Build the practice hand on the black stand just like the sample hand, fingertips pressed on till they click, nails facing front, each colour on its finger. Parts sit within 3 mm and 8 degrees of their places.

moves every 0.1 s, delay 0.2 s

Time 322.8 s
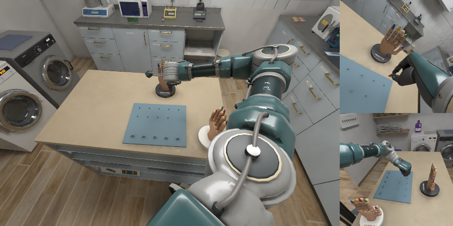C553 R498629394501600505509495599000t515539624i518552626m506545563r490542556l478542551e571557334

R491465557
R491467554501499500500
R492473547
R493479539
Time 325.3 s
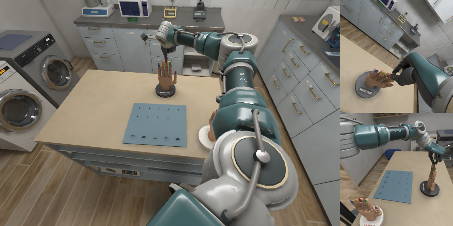C553 R491611435501599512507488599000t516539624i518552626m506545563r490543556l478542551e547555344

R500507498
R500506497
hold
hold
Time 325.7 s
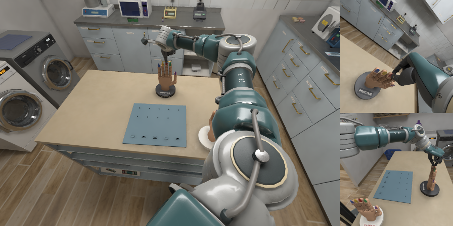C553 R491614435502599513508487599000t516539624i518552626m506545563r490543556l478542551e547555344

R500499498
hold
hold
hold
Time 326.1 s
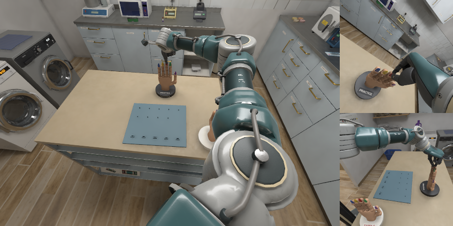C553 R491615435502599513508487599000t516539624i518552626m506545563r490543556l478542551e547556344

R500500498t501505498i500495498
Rt501500500i500499500
R500500498t500499500i500501500
Rt500498500i500501500
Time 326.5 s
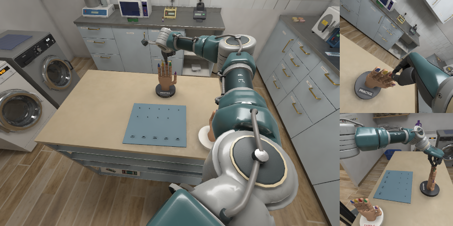C553 R491615435502599513508487599000t516539624i517552626m506545563r490543556l478542551e547556344

Rt500498500i500502500
Rt501498500i500507501
Rt500495500i498514501m500499504r500498504l500499501
Rt500495500i498515500m500498507l501498505
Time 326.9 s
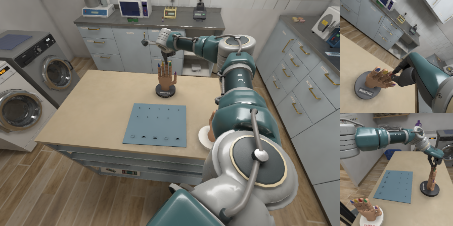C553 R491616435502599513508487599000t515535624i517551626m506545563r490543556l478542551e547556344

Rt499498500i498505498m500499507r500498507l500499504
Rt499501500m500500506l500499502
Rt500502500i500497500m500501504r500499504l500500502
Rm500500502
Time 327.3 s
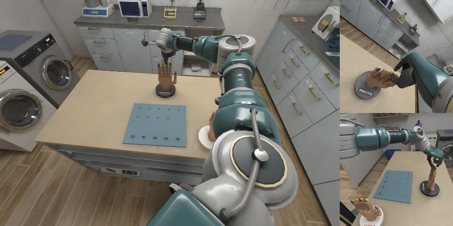C553 R491616435502599513508487599007t515531624i516564626m506543569r490541561l478540555e547556344

Rm500500502r500500502
Rl500500502
R500498498t500497500i500503500
R500493498t500492500i499508500
R500486497t500487500i499513500l501500501
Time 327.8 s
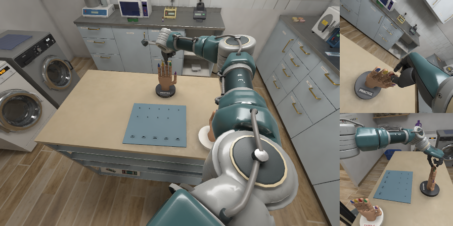C553 R491616435502599513508487599004t515533624i516561626m506543574r490540566l478540558e547556344

R500474496
R500464493
R498457486
R497459477
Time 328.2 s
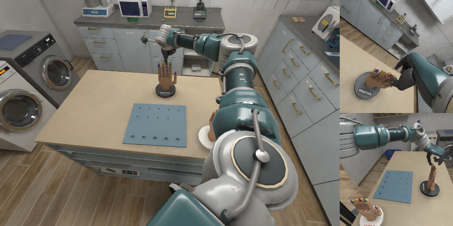C553 R491611435502599513508487599022t515521624i515572626m506543574r490540566l479540559e548554344

R497467473
R498476474
R498485481
R498491488
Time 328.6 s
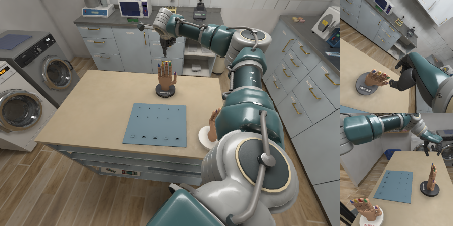C553 R491594427502599514508486599025t515519624i515574626m506543574r490540566l479540559e555550342

R499496494
hold
hold
hold
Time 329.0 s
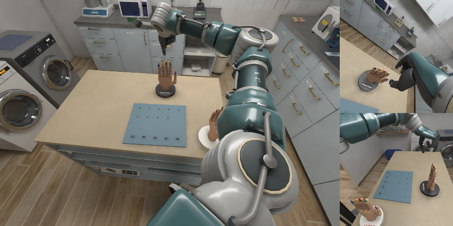C553 R490591423502599513508487599025t515519624i515574626m506543574r490540566l479540559e556550341

hold
hold
hold
hold
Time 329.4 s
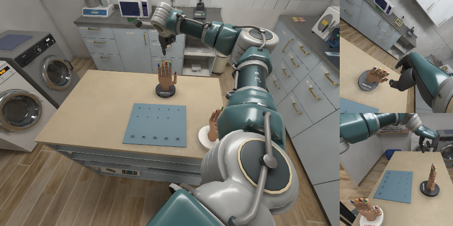C553 R490591423502599513508487599025t515519624i515574626m506543574r490540566l479540559e556550341

hold
hold
hold
hold
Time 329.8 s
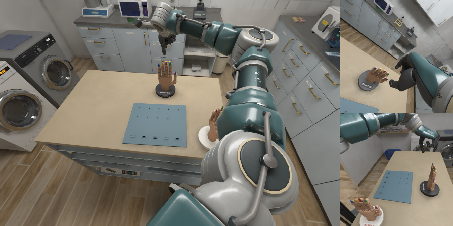C553 R490591423502599513508487599025t515519624i515574626m506543574r490540566l479540559e556550341

done
